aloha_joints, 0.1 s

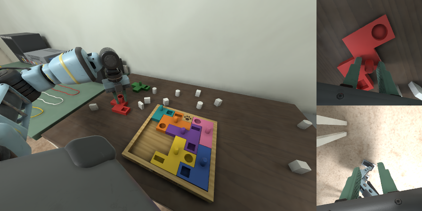R joints 122 135 -61 137 112 -105 -123, 169 -505 110, 1 1 -100, -79 -62 -1, 33. L joints 116 85 -72 109 92 -98 -87, 434 484 33, 0 0 -100, 93 -36 0, 30. Torso joints 262. Base. Head 40 40. Camera 222 55 371, 58 49 -65, 64 -77 0
[2.029, 1.490, -1.260, 1.910, 1.611, -1.710, -1.522, 0.28, 2.130, 2.355, -1.073, 2.383, 1.952, -1.831, -2.145, 0.30, 0.262, 0.000, 0.000, 0.000, 0.700, 0.706]

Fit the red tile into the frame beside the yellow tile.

[2.031, 1.490, -1.259, 1.910, 1.612, -1.713, -1.522, 0.02, 2.130, 2.355, -1.073, 2.384, 1.952, -1.831, -2.145, 0.30, 0.262, 0.000, 0.000, 0.000, 0.699, 0.706]
